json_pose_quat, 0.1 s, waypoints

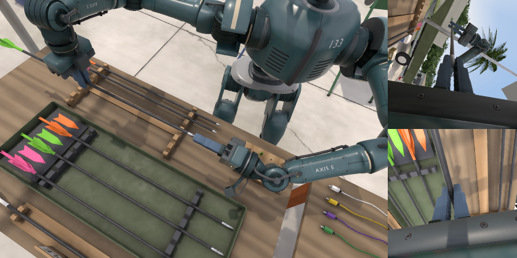R 292 -605 1018, 0 1 -100, -95 30 0, 7. L 405 -249 1023, -30 -95 0, 30 -9 95, 7. Base. Camera 664 -260 1517, -50 -1 -87, -17 98 9
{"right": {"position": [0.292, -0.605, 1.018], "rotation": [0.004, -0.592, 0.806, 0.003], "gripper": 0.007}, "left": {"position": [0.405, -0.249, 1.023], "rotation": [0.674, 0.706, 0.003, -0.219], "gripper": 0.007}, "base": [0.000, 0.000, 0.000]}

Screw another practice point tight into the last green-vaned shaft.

{"right": {"rotation": [0.001, -0.586, 0.810, 0.003], "gripper": 0.000}, "left": {"position": [0.404, -0.249, 1.023], "rotation": [0.695, 0.701, -0.075, -0.144], "gripper": 0.000}, "base": [0.000, -0.001, 0.001]}
